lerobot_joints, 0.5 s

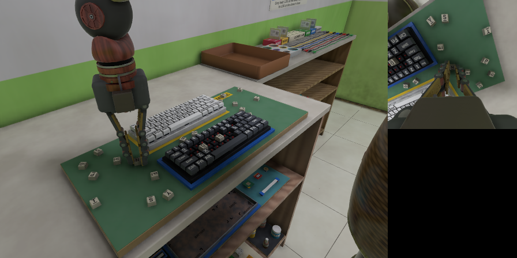R joints -50 36 26 77 0 40 -116, 455 498 45, 0 0 -100, 25 97 0, 14. Torso joints 257. Camera 45 595 364, 72 -43 -54, -53 -85 -3
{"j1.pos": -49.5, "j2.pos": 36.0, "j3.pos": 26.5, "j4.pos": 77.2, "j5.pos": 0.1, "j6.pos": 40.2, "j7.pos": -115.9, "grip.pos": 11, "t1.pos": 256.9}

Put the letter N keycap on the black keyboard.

{"j1.pos": -48.2, "j2.pos": 27.4, "j3.pos": 27.8, "j4.pos": 84.6, "j5.pos": 0.3, "j6.pos": 39.8, "j7.pos": -84.4, "grip.pos": 10, "t1.pos": 256.9}
